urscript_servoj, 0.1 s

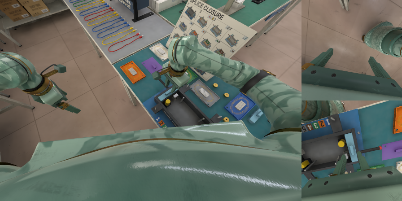R joints 56 34 -62 123 116 -139 9, 371 -128 131, 1 1 -100, 87 50 1, 35. L joints 50 79 -56 132 110 -105 35, 334 335 145, 0 -1 -100, -76 -65 1, 110. Torso joints 345. Base. Camera 122 -6 558, 40 -4 -92, -10 -99 0
servoj([0.9849, 0.5889, -1.0875, 2.1474, 2.0215, -2.4215, 0.1641]) # right
rq_move(175) # right
servoj([0.8749, 1.3701, -0.9687, 2.3077, 1.9156, -1.8382, 0.6098]) # left
rq_move(0) # left
set_torso([0.345])
set_base([0.000, 0.000, 0.0000])

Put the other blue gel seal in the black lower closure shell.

servoj([0.9938, 0.5926, -1.0985, 2.1453, 2.0138, -2.4036, 0.1540]) # right
servoj([0.8746, 1.3686, -0.9693, 2.3054, 1.9155, -1.8387, 0.6090]) # left
set_torso([0.347])
set_base([0.000, 0.000, -0.0002])
